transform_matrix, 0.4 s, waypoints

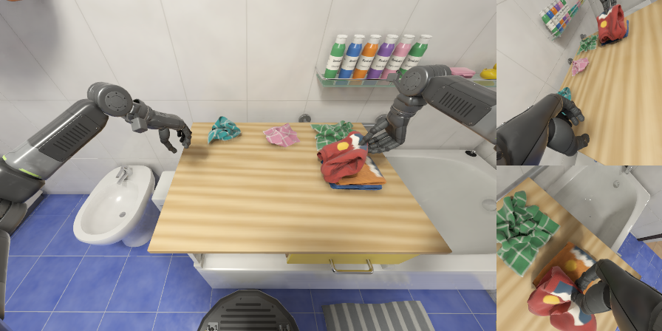R 565 -390 965, -1 62 -79, 1 -79 -62, 0, tips 17 40 124, 22 55 127, 9 53 127, -13 47 122, -27 48 109. L 544 225 973, 0 0 -100, -65 76 0, 24, tips 15 -28 125, 21 -66 125, 4 -66 125, -12 -67 121, -28 -69 109. Base. Head 0 45. Camera 97 0 1374, 67 0 -74, 0 -100 0
right matrix: 1.000 0.011 -0.011 0.565 0.016 -0.788 0.615 -0.390 -0.002 -0.615 -0.788 0.965; gripper: 0.000; thumb: 0.017 0.040 0.124; index: 0.022 0.055 0.127; middle: 0.009 0.053 0.127; ring: -0.013 0.047 0.122; little: -0.027 0.048 0.109
left matrix: -0.759 -0.651 0.000 0.544 -0.651 0.759 0.000 0.225 0.000 0.000 -1.000 0.973; gripper: 0.024; thumb: 0.015 -0.028 0.125; index: 0.021 -0.066 0.125; middle: 0.004 -0.066 0.125; ring: -0.012 -0.067 0.121; little: -0.028 -0.069 0.109
base: 0.000 0.000 0.000
head: 0.002 0.784

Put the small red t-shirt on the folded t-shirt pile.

right matrix: 1.000 0.006 -0.004 0.566 0.007 -0.691 0.722 -0.426 0.002 -0.722 -0.691 0.935; thumb: 0.021 0.079 0.101; index: 0.019 0.029 0.114; middle: 0.005 0.040 0.119; ring: -0.013 0.047 0.121; little: -0.027 0.049 0.109
left matrix: -0.759 -0.651 0.000 0.544 -0.651 0.759 -0.001 0.225 0.001 -0.001 -1.000 0.973; thumb: 0.015 -0.027 0.124; index: 0.021 -0.066 0.126; middle: 0.004 -0.067 0.125
